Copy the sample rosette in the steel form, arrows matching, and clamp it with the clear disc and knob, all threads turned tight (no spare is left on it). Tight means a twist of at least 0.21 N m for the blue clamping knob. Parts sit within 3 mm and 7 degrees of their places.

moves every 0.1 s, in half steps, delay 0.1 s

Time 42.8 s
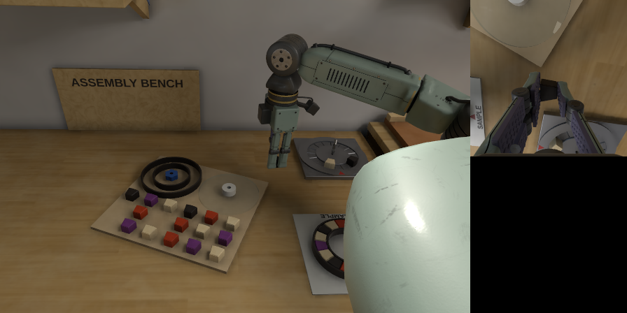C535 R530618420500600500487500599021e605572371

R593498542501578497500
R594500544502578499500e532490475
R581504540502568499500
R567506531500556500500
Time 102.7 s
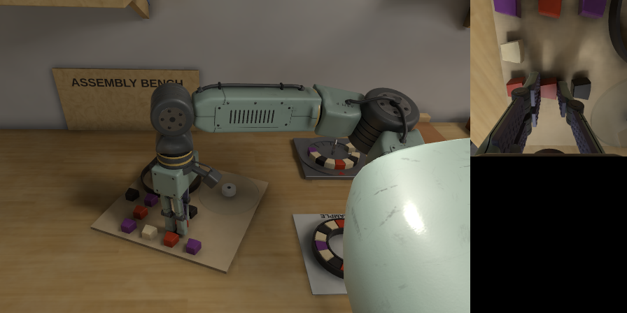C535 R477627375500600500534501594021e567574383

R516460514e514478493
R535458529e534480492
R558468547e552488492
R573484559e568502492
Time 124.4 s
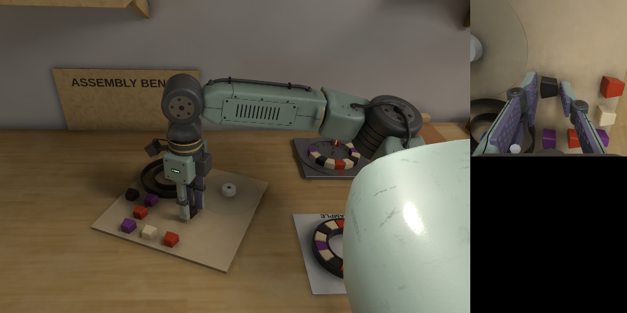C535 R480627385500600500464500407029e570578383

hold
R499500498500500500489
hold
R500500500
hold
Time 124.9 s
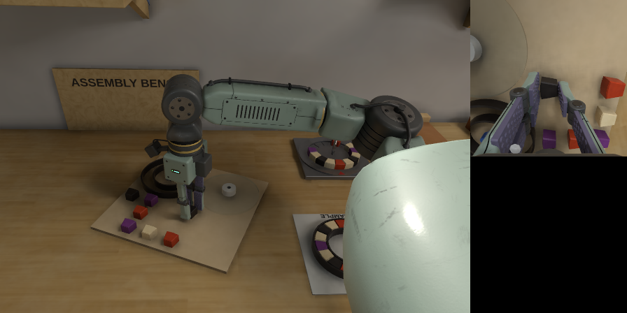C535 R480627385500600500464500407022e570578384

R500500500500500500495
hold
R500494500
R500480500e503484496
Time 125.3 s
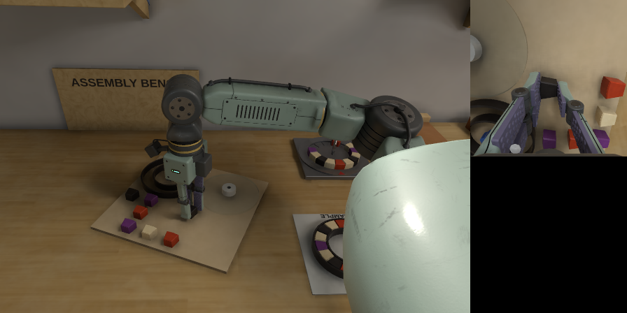C535 R480627385500600500464500407021e570578384

R507466505500514500500e508476494
R516460514500538500500e515468490
R532464527500564500500e530472489
R543478536500584500500e540472486
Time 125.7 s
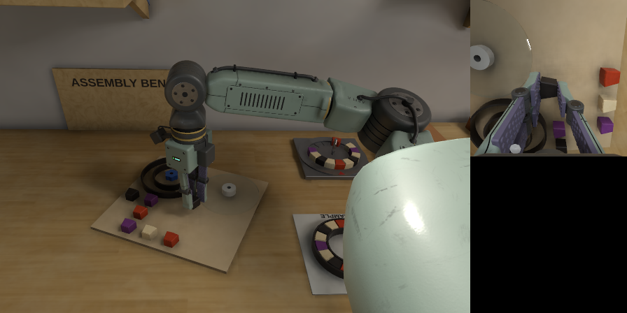C535 R483621387500600500449500414021e571573382

R551490543500596500500e546478485
R553496547500598500500e546480485
R553498547500598500500e545480484
R553498547500598500500e543478483
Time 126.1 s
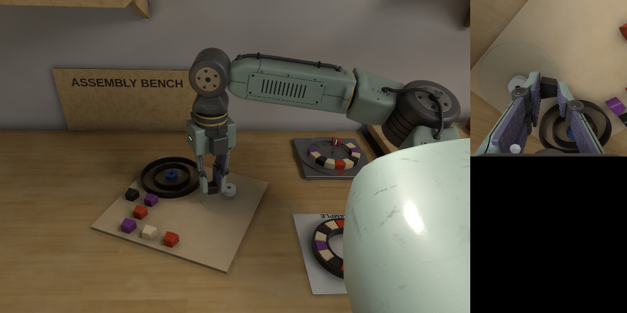C535 R493619396500600500407500464021e580569379

R553500547500598500500e539500489
R552498545500598500500e535510493
R555500546499598498500e534506492
R553500547499598498500e530486485
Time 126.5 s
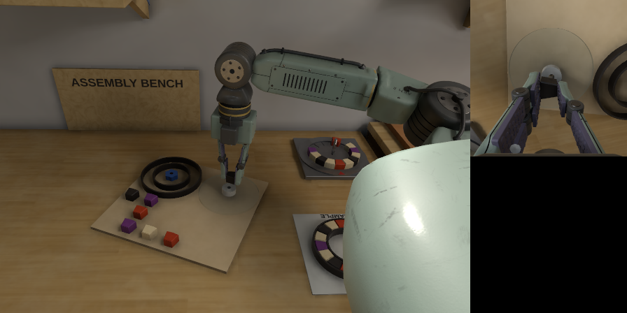C535 R504618405499600500405500533021e588568377

R552500545502596499500e529488485
R552500545502598499500e529508492
R552498545500598500500e528510493
R552500545500596500500e521494489
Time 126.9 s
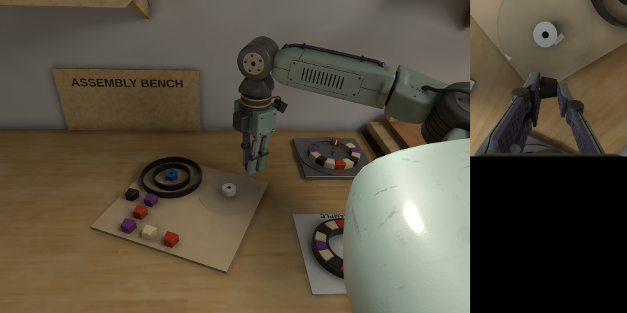C535 R515618415500600500448500585021e595567375

R555500546499598498500e520484486
R552498545502596499500e518496491
R552500545502596499500e519514497
R552500545500598500500e516510496
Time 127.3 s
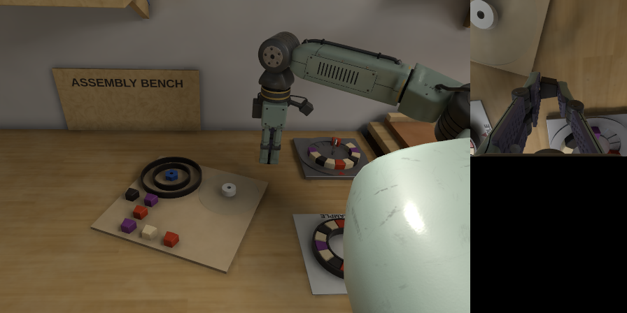C535 R526618424500600500514500599021e599566372

R553500547500600500500e510494493
R552498545500598500500e507488492
R552498545502596499500e505488493
R555498546500598500500e504490494
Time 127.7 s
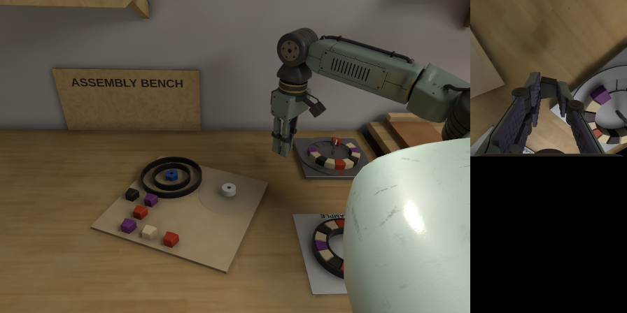C535 R537618434500600500575500567021e601566371

R553500547500598500500e503506501
R553500547500598500500e503516505
R553502547502598499500e499512507
R555502546501600497500e495502503
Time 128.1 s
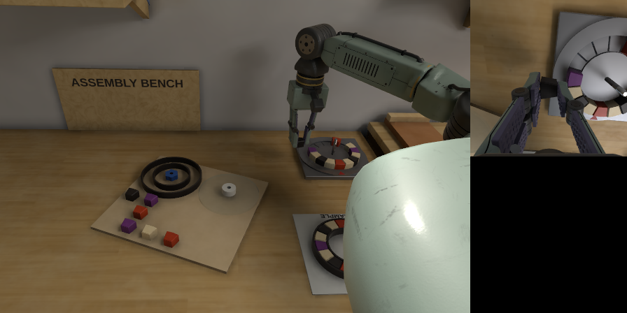C535 R548618443499600500600501503021e602567371

R550502542502592499500e491498505
R544502538500584500500e489500505
R536506531500568500500e491502505
R522512520500544500500
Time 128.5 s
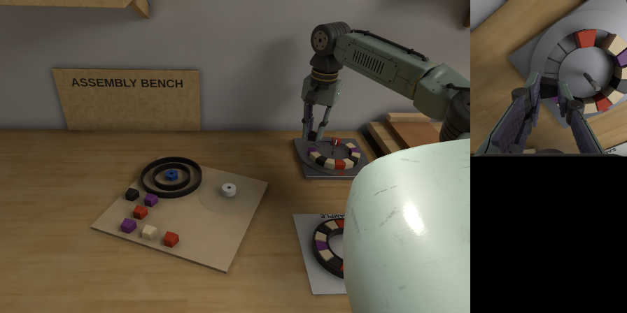C535 R558618452500600500582500443021e600568372

R512512510502522499500
hold
hold
hold
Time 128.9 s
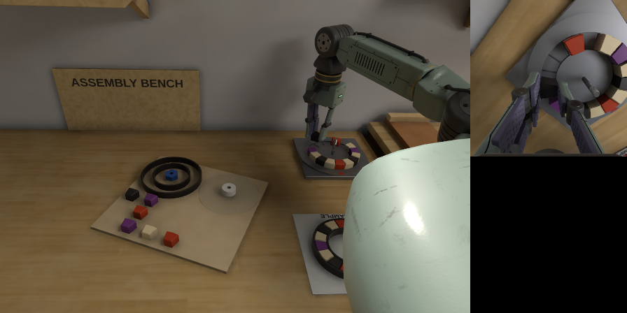C535 R560620454500600500573500431021e600568373

hold
R500506500
R500512500
R500522500
R500528500
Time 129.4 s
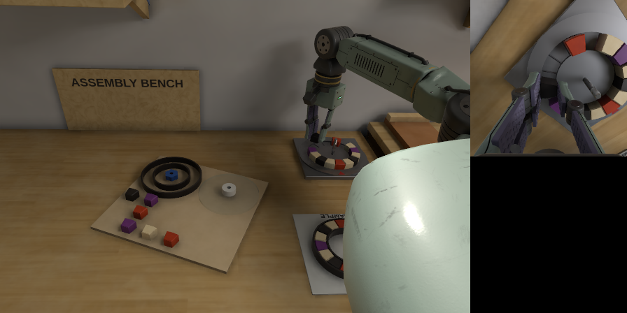C535 R560622454500600500573500432021e600569373

R500528500
R500520500
hold
hold
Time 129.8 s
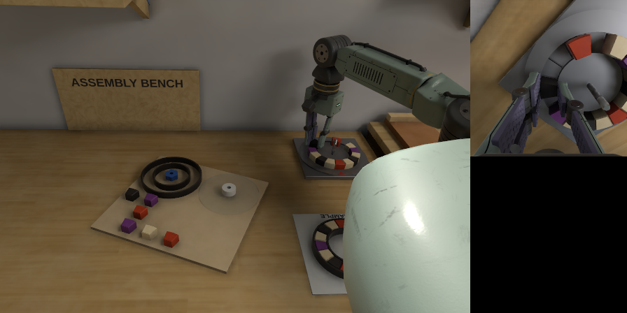C535 R560627454500600500573500432021e601572373

hold
R500500500500500500510
R500500500500500500508
hold
hold
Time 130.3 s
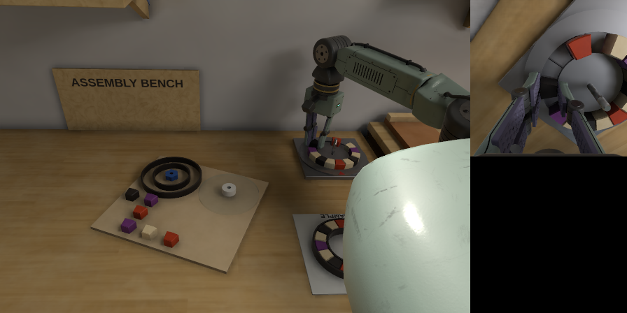C535 R560627454500600500573500432025e601571373

R500494500500498500500
R500482500
R493470495500488500500
R486464485500470500500e497480495
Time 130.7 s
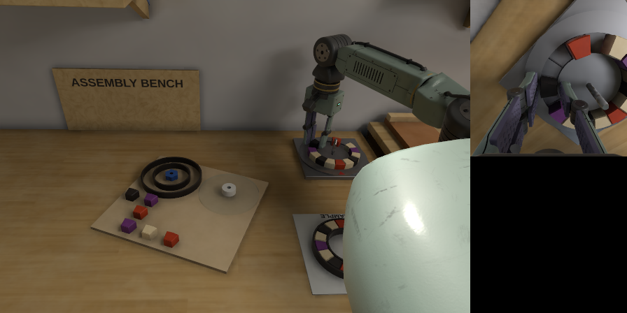C535 R560625454500600500574500432029e601571373

R472466472500446500500e503478492
R461478459500426500500e509486491
R450490449500412500500e513494491
R447498444498410501500e512500494
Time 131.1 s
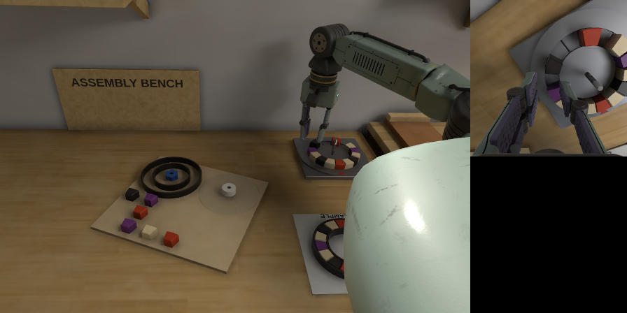C535 R555619448500600500592500461029e602567372

R444498443498408501500e509502495
R443498441500404500500e506506499
R444500443500404500500e504510503
R446500442498406501500e500508504
